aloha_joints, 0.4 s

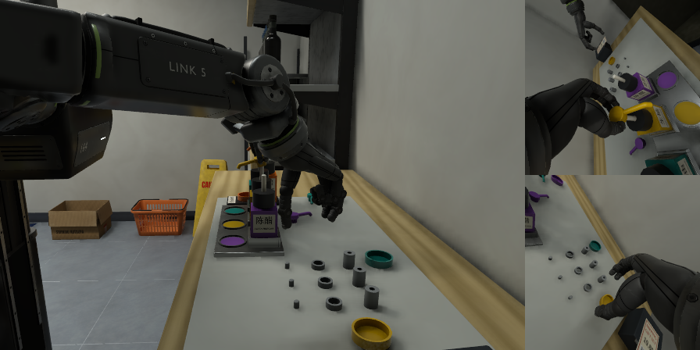R joints 119 74 -122 116 81 -48 23, 502 -291 1034, 0 0 -100, 93 38 0, 59, tips 13 3 104, 20 75 105, 5 75 105, -8 33 55, -18 32 50. L joints 111 47 -111 121 86 -40 -3, 470 69 1051, 25 6 -97, -25 97 0, 23, tips 13 -19 104, 20 -55 105, 5 -55 105, -9 -36 47, -18 -35 43. Torso joints 748. Base. Camera 379 -780 1217, 11 96 -24, 99 -11 0
[1.937, 0.819, -1.940, 2.113, 1.495, -0.695, -0.049, 0.29, 0.013, -0.019, 0.104, 0.020, -0.055, 0.105, 0.005, -0.055, 0.105, -0.009, -0.036, 0.047, -0.018, -0.035, 0.043, 2.069, 1.299, -2.130, 2.028, 1.406, -0.832, 0.409, 0.73, 0.013, 0.003, 0.104, 0.020, 0.075, 0.105, 0.005, 0.075, 0.105, -0.008, 0.033, 0.055, -0.018, 0.032, 0.050, 0.748, 0.000, 0.000, 0.000]

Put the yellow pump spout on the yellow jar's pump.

[1.871, 0.800, -1.879, 1.965, 1.817, -0.763, -0.271, 0.11, 0.014, -0.029, 0.102, 0.019, -0.048, 0.103, 0.005, -0.051, 0.103, -0.009, -0.036, 0.047, -0.018, -0.034, 0.043, 2.069, 1.299, -2.130, 2.028, 1.406, -0.832, 0.410, 0.74, 0.013, 0.003, 0.104, 0.020, 0.075, 0.105, 0.005, 0.074, 0.105, -0.008, 0.033, 0.055, -0.017, 0.032, 0.050, 0.748, 0.000, 0.000, 0.000]
